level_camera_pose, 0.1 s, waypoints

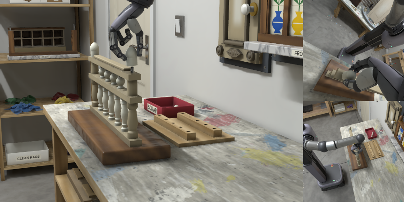R -48 109 1101, 27 96 1, -96 26 5, 21, tips 14 22 104, 20 56 105, 5 55 105, -8 36 47. Base. Camera 364, 0 20 98, 100 0 0
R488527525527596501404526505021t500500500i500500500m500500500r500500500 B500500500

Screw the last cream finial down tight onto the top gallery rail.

R487521527527596501404527505007t499512497i500496499m500493498 B501500500
